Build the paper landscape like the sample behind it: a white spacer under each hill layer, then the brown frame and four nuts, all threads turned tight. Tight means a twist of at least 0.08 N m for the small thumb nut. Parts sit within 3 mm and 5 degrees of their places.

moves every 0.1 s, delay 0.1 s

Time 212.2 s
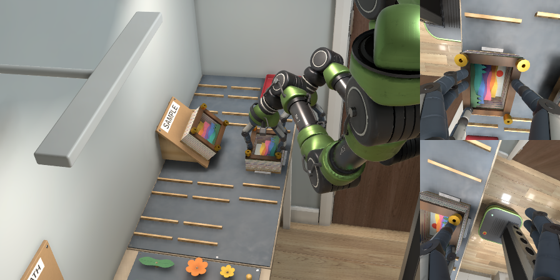C539 R547760582500600500598500522121t500430645i512568647m488567647e596716506 L518761562500600500402500521075t500547646i512455646m488455646e550705473

R510499520t500502501 Li500500501
R519500513
R523500501t500505502
R522500490t500506502
R514499480t500506502
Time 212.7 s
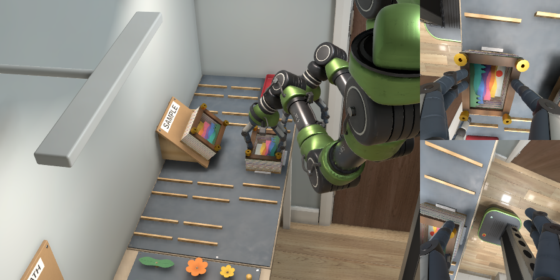C539 R552760588499600500598501521122t500429645i512568647m488567646e592717510 L517760562501600500402501522075t500546646i512454647m488454646e550705473

R504500475
R492500477
R483500486 Li500501501
R479500497t500496499
R480499509t500494498
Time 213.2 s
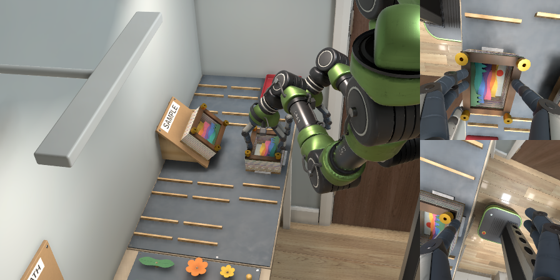C539 R551760580500600500598500521114t500437647i512568647m488567646e595715503 L518760562500600500402500521075t500547646i512455647m488455647e550706473

R488499518t500493498 Lm500499500
R497499524t500493498 L500505498t500499500
R509499522
R518500514
R522500502t500504501 Li500502500
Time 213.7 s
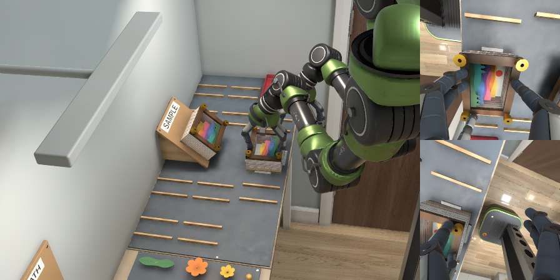C539 R548760588500600500598500522126t500425644i512568647m488567646e593717510 L517760562501600500402501521075t500546645i512453647m488454647e550705473

R522500491t500507502
R515499481t500508503 Lt500501500i500503500
R505500475t500507502
R493501475 L501504497
R483500484 Li500502501
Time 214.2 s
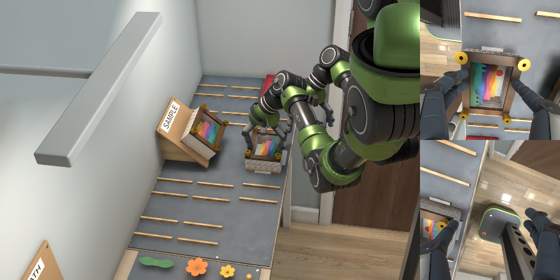C539 R554760583499600500598501520115t500436647i512568647m488567646e593716504 L518761562500600500402500522075t500547645i512455646m488455646e550706473

R479500497t500495499
R480500509t500493499
R487499519t500492498 Li500500501
R496499524t500493498
R509499522t500498499
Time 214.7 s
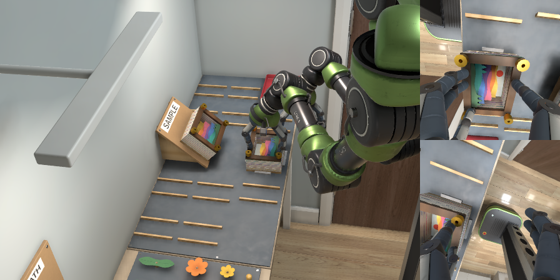C539 R547760584500600500597500523122t500428645i512568647m488567646e595716507 L518761562500600500402500521075t500547645i512455647m488454647e550705473

R518500514
R523499502t500504501
R522499490t500506502 Lm500501500
R514499481t500508503
R505500475
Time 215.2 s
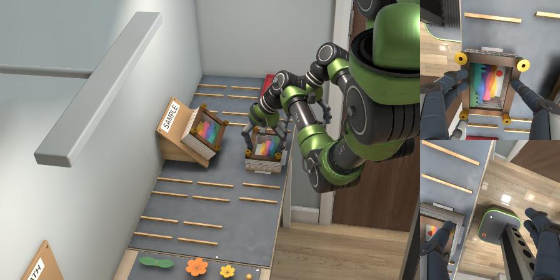C539 R553760588499600501598501520123t500428644i512568647m488567646e592717508 L517761562500600500402501522075t500547645i512454647m488454646e550705473

R494501474t500503501
R484501484t500499500 Lt500500501
R479500497t500496499
R480500509t500494499
R487500519t500492498
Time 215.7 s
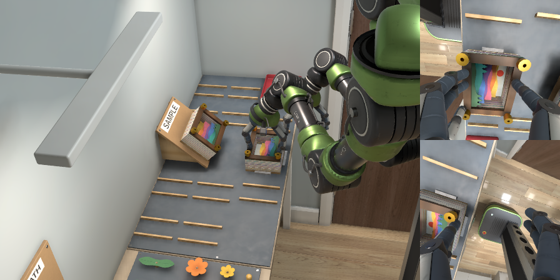C539 R549760581500600500598500521114t500437647i512568647m488567646e596715503 L518760562500600500402500521075t500547646i512455647m488455646e550705473

R496499524t500493498
R509499523t500498499
R517500517t500501500 Li500500501
R516499509t500502500
R509499503t500503501 Lt500500499i500501500
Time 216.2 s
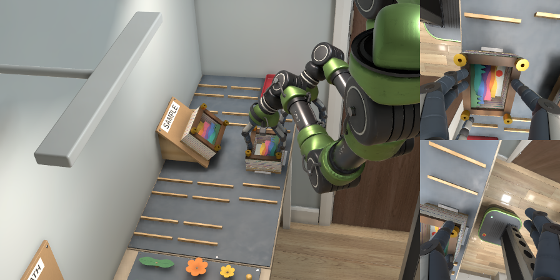C539 R550760589499600500598501521123t500428645i512568647m488567646e592718511 L517761562500600500402500522075t500546646i512454647m488454646e550706473

Rt500503501
hold
Rt500501500
hold
R502499497 Li500500501m500500501
R503499495
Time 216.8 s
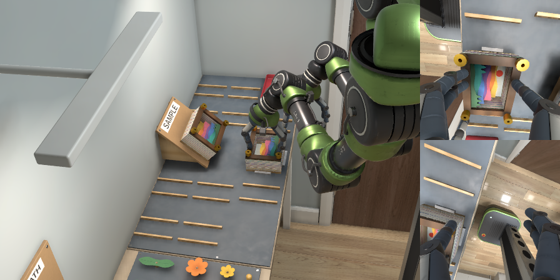C539 R552760590500600500598500521120t500431645i512568647m488567646e591718511 L517761562501600500402501522075t500547645i512455646m488455646e550705473

R504500493
R504500493
R504500493 Lt500499501
R504500492
R504500492t500499500 Lt500500501
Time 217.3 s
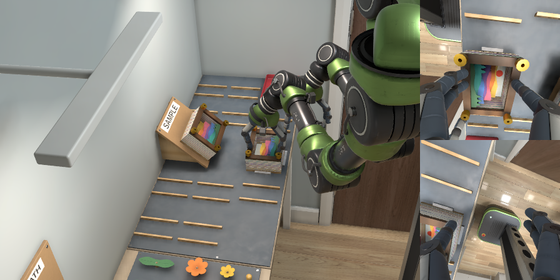C539 R553760588500600501598500521119t500432646i512568647m488567646e592717509 L517761562501600500402501522075t500546645i512454647m488454647e550705473

R504500492t500498500
R502499492
R501499492t500497499 Li500500499
R500500492
R500500493
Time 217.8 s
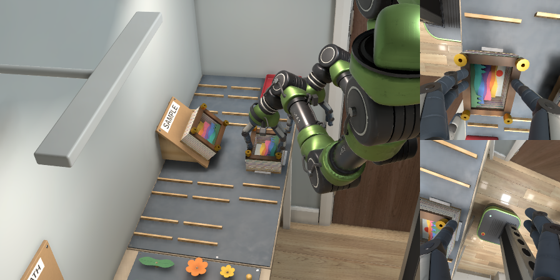C539 R554760585500600500598500521119t500432646i512568647m488567646e592716505 L518760562500600500402500522075t500547646i512454647m488454647e550706473

R498500493
R497499493t500496499
R496499494
R495500494
R494500495 Lt500500499
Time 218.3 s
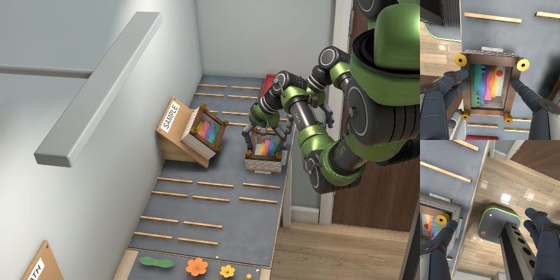C539 R554760582500600500598500521119t500432646i512568647m488567646e594715503 L518760562500600500402500522075t500547646i512455646m488454647e550706473

R493500496t500496498
R493499498
R492499499 Li500500501
R493499500t500497499
R493499501
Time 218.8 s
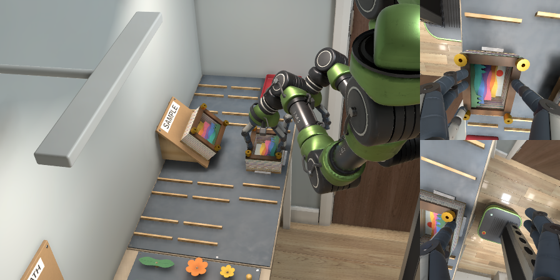C539 R551760581500600500598500522121t500430645i512568647m488567646e595715503 L518761562501600500402500522075t500547645i512455646m488454646e550706473

R494500502
R494500503t500499500
R495500504 Lt500499501
R496499505t500502501
R497499505 Lt500500501m500501500
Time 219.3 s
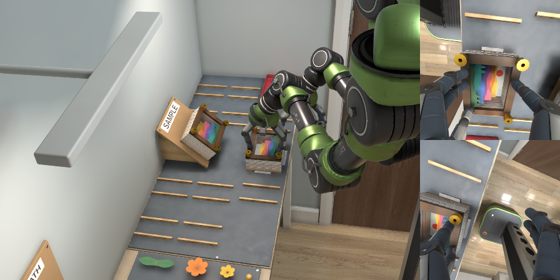C539 R548760582500600500598500522123t500427644i512568647m488567646e595716506 L518760562501600500402501521075t500546645i512454646m488454647e550705473

R498499506t500503501
R499500506t500504501
R500500507t500505501
R502500506t500505502
R503500506t500505502
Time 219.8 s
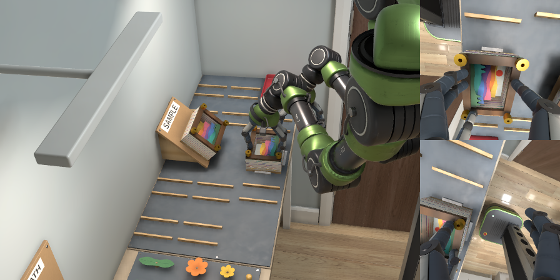C539 R547760585500600500598500522123t500428644i512568647m488567646e594717509 L517760562500600500402500521075t500546646i512454647m488454647e550705473

R504500506t500506502
R505500505t500507502
R506500504t500507502 Lm500502500
R507500503t500507502 Li500501500
R508500502t500507502 L501505497500500500500
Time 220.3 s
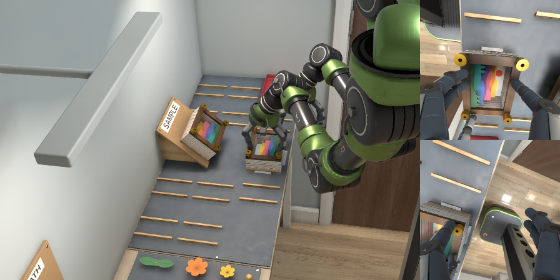C539 R548760588499600500598501521122t500429645i512568647m488567646e593717510 L518760562500600500402500522075t500546646i512454646m488454646e550706473

R508500500
R508499499
R508499498 Li500501501
R508499497t500501501 Lm500502501
R507500496t500499500
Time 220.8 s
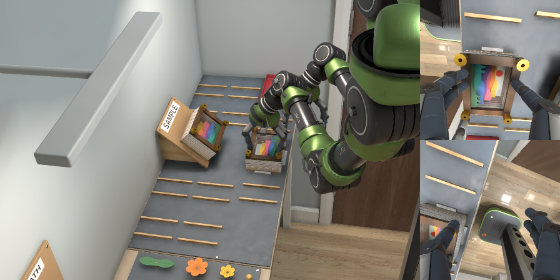C539 R551760588499600500598500521115t500436647i512568647m488567646e592717510 L518760562500600500402500522075t500547646i512455646m488455646e551706473

R506500496t500496499
R505500495t500496498
R505500493t500495498 Lm500501500
R505499492 Lt500500499
R504499491499499500500t500496499
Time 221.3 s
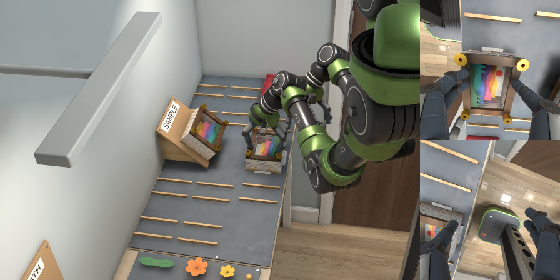C539 R554760587500600501598500520117t500433646i512568647m488567646e592717508 L518760562500600500402500522075t500547646i512455647m488455647e550706473

R500499500500499500500t500496499 L500499499500500500500
Rt500496499
Rt500496499
Lt500500501m500499500
L501500499
